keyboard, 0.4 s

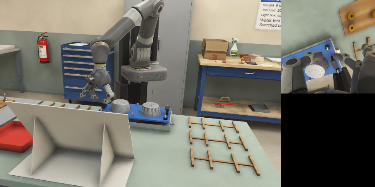R -195 429 1117, -1 100 0, -82 -1 57, 28, tips 0 -27 158, 30 109 169, 0 24 160, -30 108 169. Base. Camera 549, 1 32 95, 100 -4 0

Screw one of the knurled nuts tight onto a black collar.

> r23 z2 index 0 8 -6 ring 0 9 -7
